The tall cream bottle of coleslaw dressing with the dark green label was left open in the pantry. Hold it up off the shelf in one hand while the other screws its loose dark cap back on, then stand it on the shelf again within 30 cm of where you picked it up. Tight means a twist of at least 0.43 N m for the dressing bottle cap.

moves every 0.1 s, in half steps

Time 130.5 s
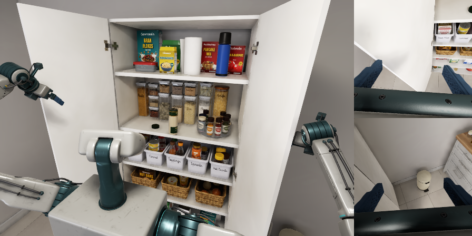C521 R638595417546562564582498443110e605612308 L349562465500565576595524480110e313576357

R498498498 L498498498
R503490486500500502500
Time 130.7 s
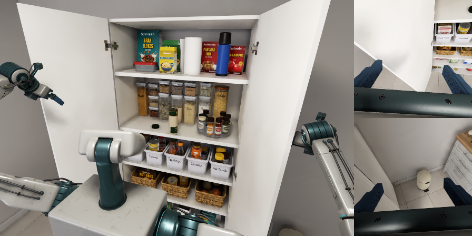C521 R638595417546562564582498443110e605612308 L349562465500565576595524480110e313576357

R511478467500500506500
R515460435500498510500
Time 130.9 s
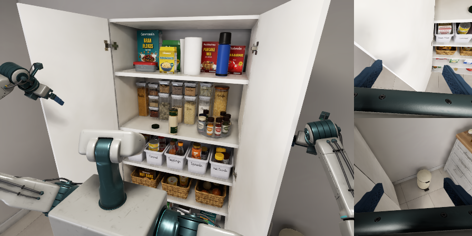C521 R639593414544563564582500443110e606613308 L348562465500565576595524480110e313576357

R514444405501496514500
R499432384501492516500
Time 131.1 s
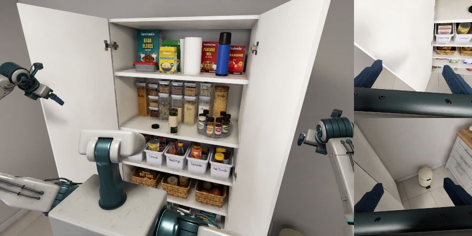C521 R640588406541564565583503444110e607617308 L349562465500565576595524480110e313576357

R478426375501490514500
R452422376500490508500
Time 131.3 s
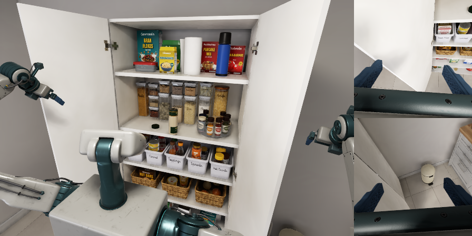C521 R639582395536566566585507447110e606618307 L349562465500565576595524480110e313576357

R429422381502490504500
R407422396506490498500
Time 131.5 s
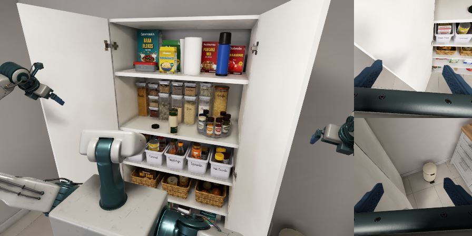C521 R633576385533565568586509450110e603615301 L349562465500565576595524480110e313576357

R390426415508490494500
R375434444512492489500
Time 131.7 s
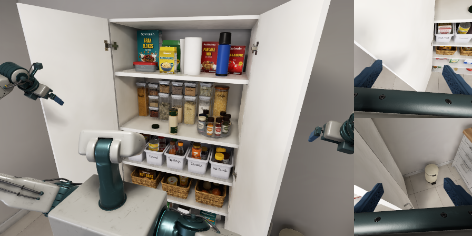C521 R623569378533563571588508452110e599612295 L348562464500565576595524480110e313576357

R363444472516492489500
R354458505520492489500
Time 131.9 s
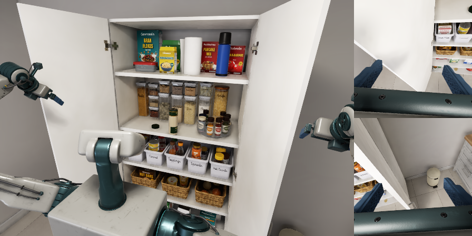C521 R611564376534558574589507454110e594609288 L348562464500565576595524480110e313576357

R353472535522490491500
R357488561524488493500
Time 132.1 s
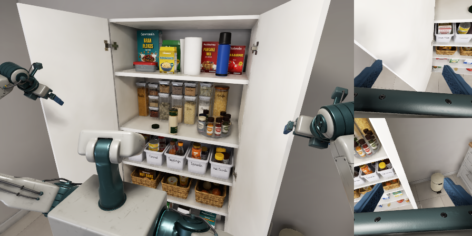C521 R599562379534552579590507457110e588605282 L348562464500565576595524480110e313576357

R361500580526486495500
R370510594528484497500
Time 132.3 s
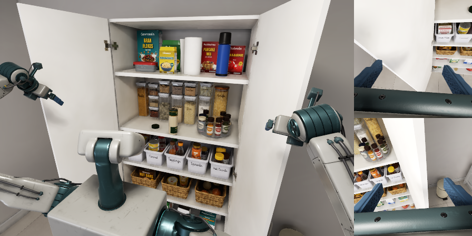C521 R587562386532545583592508461110e583602278 L348562464500565576595524480110e313576357

R379516604530482499500
R387520611532478501500
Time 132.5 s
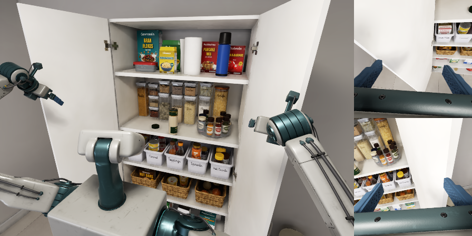C521 R577564395528537589593511466110e580597276 L348562464500565576595524480110e313576357

R393524619534476500500
R400522627538470498500 L506506504500502498500
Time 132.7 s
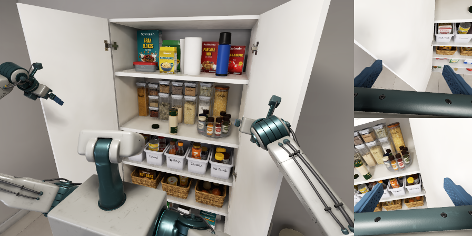C521 R568566405522528593595514474110e577593276 L348562464500565576595524480110e313576357

R404520630538464496500 L514518507500504496500
R406520628536454494500 L527536519500508492500
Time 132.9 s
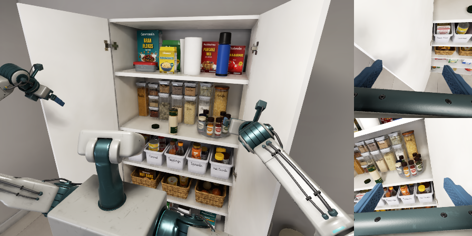C521 R560567416512517598598515485110e576586278 L350564465502565576595523478110e312577358

R407524618532446491500 L539554530501512488500
R406536600524440491500 L546568542501516486500
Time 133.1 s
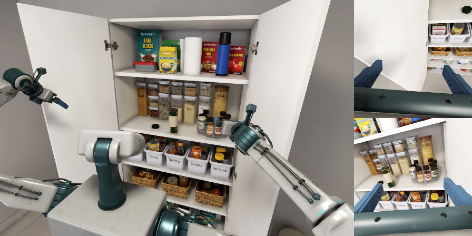C521 R553569426497507600599512502110e577580284 L353569468507565576595519475110e310580361

R409546578518436489500 L548576550501518486500
R424546551512444491500 L542568544501516488500
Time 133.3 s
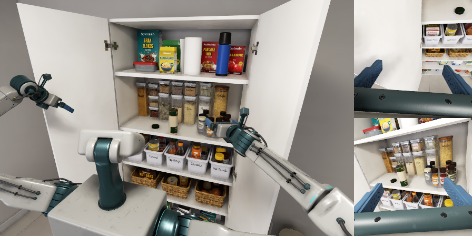C521 R545573433479503598597509521110e580577291 L357576472514564575594515470110e305587368

R447538526506458496500 L534550533502512492500
R466532510502472498500 L523532519500508494500
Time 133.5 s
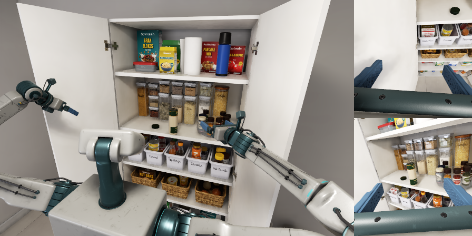C521 R541576436468502595595507532110e584577296 L360580476518563575593513467110e302593375

R476528499500478498500e525512525 L517522511500506496500e486534539
R480524495500480496500e521514521 L516520509500506496500e491530532
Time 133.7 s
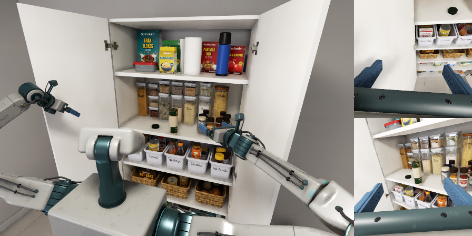C521 R539579436463502593593506537110e587578298 L361582477520563575593512465110e300597380

R480526497498480496500e511510518 L517522511502506496500e495528526
R480524497498478496500 L515524515502506496500
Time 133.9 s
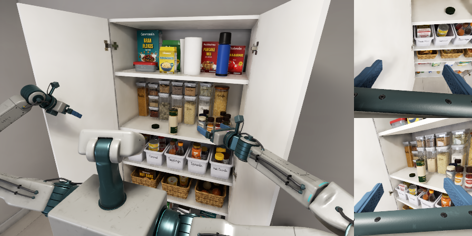C521 R537581436457502590590505543110e588579300 L363584478522563575592511463110e299599381

R474540497496470496500 L523540529502508494500
R468558491496462494500 L536558544500512492500
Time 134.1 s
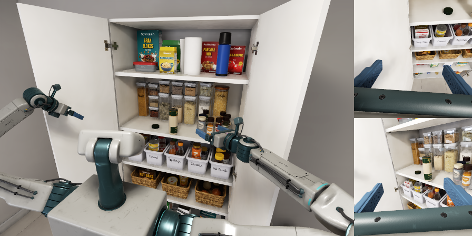C521 R534584435449504586586505551110e591582302 L364588481526562574592509461110e298604387

R473566489496462494500 L542562550500514492500
R483560489496468494500 L542556548500512494500
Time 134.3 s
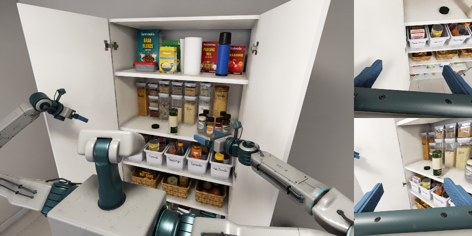C521 R532590435439506579580504560110e596588305 L368594486530561573590507457110e297612396

R491552486498474496500 L538548540502510496500e513604612
R493550480500478496500 L542548538502508496500e523606613
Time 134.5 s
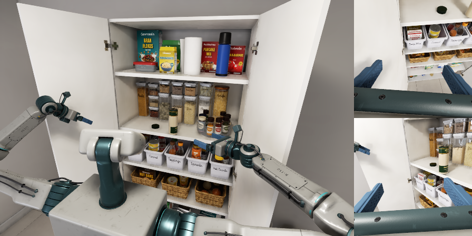C521 R531595434434507575575504566110e600595308 L371598490533561572589506454110e298620404

R493554478502478496500 L548554542504510494500e522584587
R495558488506480494500e552654550 L554562554504510494500e525574571
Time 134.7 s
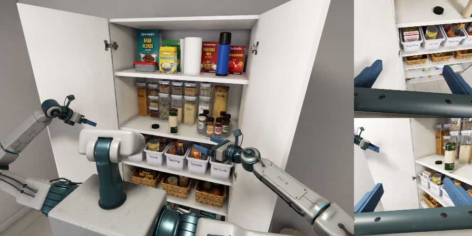C521 R530600432429507570570502571110e605606311 L376603494536559572588505452110e300629414

R500560498508484494500e543662556 L559568559504510494500e538592582
R502554508510490496500e533684571 L561564559504510494500e557614600
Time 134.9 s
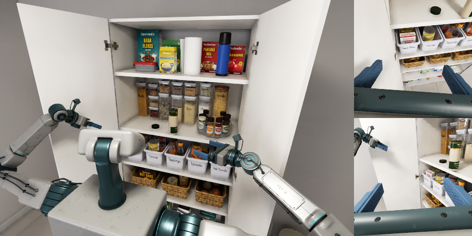C521 R530605432426506567567499575110e610620316 L381609499540558571586503449110e303636420

R501548522512496497500e518696585 L559560559504508494500e567618599
R497540530514500499500e501702602 L557554557506506494476e574612591
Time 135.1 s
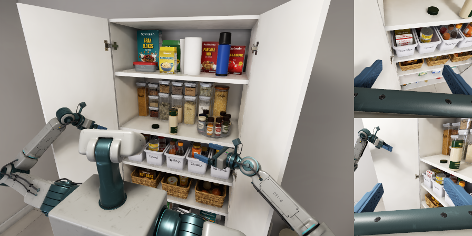C521 R531609435425504566566496575110e612637323 L386615505543556571585502447110e308646429

R492536538514504499500e479704619 L554548554506506494500e582602582
R488532545514506499500e460694630 L552544550506506496500e588600576
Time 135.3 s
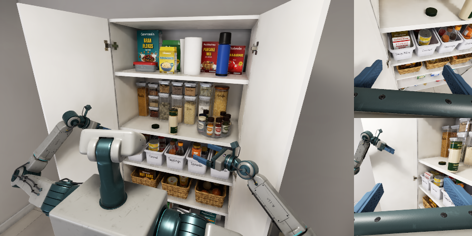C521 R530613438425501566566493575110e611655333 L391619510545554571584502445110e315655436

R482530555512510499500e437688647 L552538548504504496500e595592574
R479530565508512500500 L552532548504504496500
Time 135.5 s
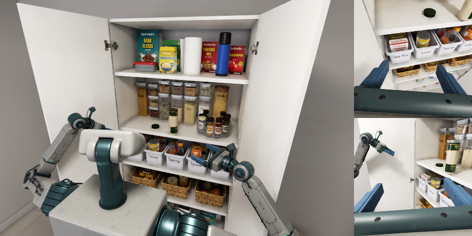C521 R528615443427499568568490573110e606671344 L395623515547553571583502444086e322663443

R475528575506514500500 L554528550
R474524587502518500500 L554524550502502498500
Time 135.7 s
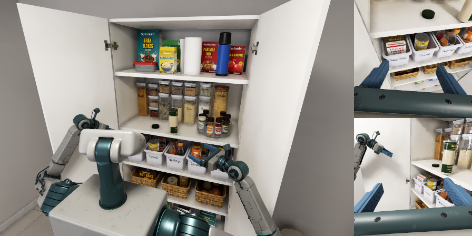C521 R526618450430497571571489570110e597686359 L400625519548552571582501443086e331670448

R470520595500520502500 L554520550500502498500
R467516602496520502500 L556514551500502498500
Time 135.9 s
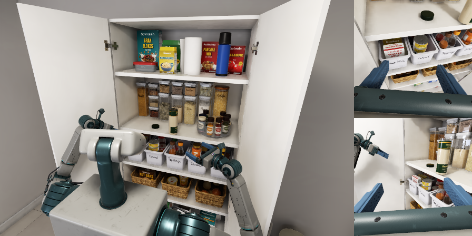C521 R524620459434497575575490565110e585697374 L405627524549552570582501443086e341675454

R463510612492520502500 L561508557498502498500
R461502622488520503500 L565502563498502500500
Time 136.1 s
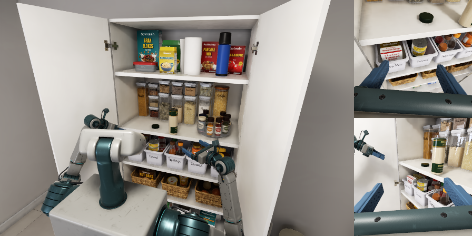C521 R520621469439498579579492561110e569704389 L410628530549552570582500442086e352678459

R462496634486520503500 L573496567496502500500
R462492640486520501500 L577490571494502502500
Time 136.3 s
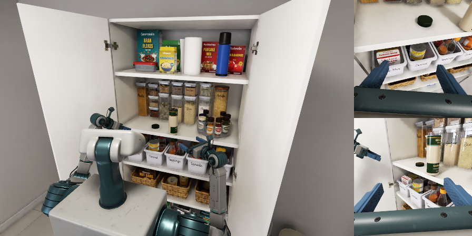C521 R517621482444501583582495556110e551706403 L416628536550553569581499442086e364680464

R462488644486518499500 L581486570494502502500
R464486644486518499500 L583484568494502504500
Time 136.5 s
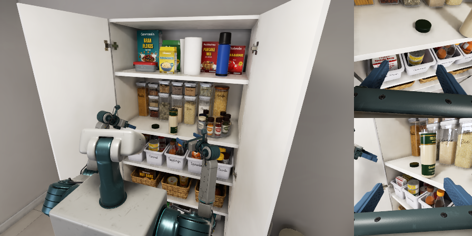C521 R513620495448505585585498552110e536703414 L423627543550555567581498441086e377678469

R464484642486516497500 L583482566
R462484642486518495500 L583482566498500504500
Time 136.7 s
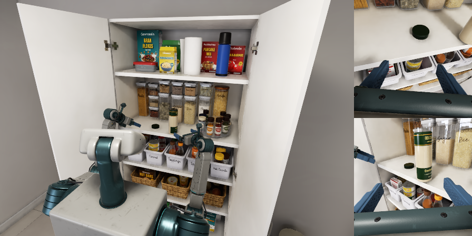C521 R510619507452509587588499548110e525697422 L431626549550556566580498441086e388675472

R462484640488518495500 L579484564498498504500
R462484636490518494500 L573486561498498504500
